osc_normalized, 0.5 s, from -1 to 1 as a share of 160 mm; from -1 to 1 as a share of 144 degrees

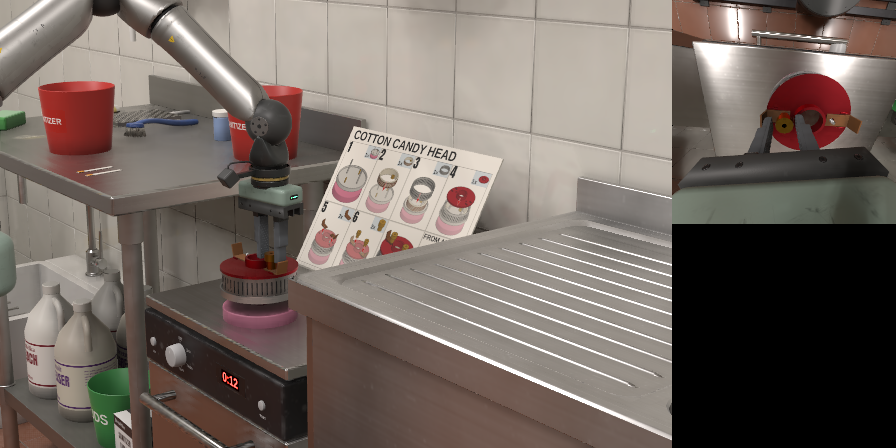R 533 -194 123, 0 0 -100, -17 99 0, 32. Base. Camera -477 -1713 661, 58 77 -26, 80 -60 -1

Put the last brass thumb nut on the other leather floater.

[0.071, -0.026, 0.196, -0.001, 0.001, 0.116, 0.42, 0.000, 0.000, 0.000]
